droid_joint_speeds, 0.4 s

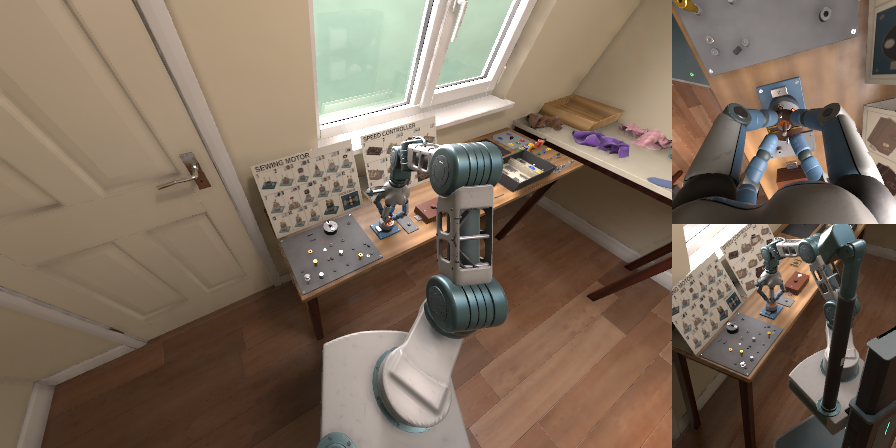R joints 38 -44 34 91 0 54 39, 619 -55 835, 0 0 -100, 85 -53 0, 31, tips 0 -24 158, 25 0 158, 0 26 158, -25 0 158. Torso joints 528. Base. Head -1 50. Camera 17 162 1496, 64 -1 -77, -1 -100 0

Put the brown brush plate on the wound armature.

[0.00, 0.00, 0.05, 0.02, 0.00, -0.07, 0.00, 0.90, 0.000, 0.000, 0.000, 0.000, 0.000, 0.000, 0.000, 0.000, 0.000, 0.000, 0.000, 0.000, 0.000, 0.000, 0.000, 0.000, 0.00, 0.00]
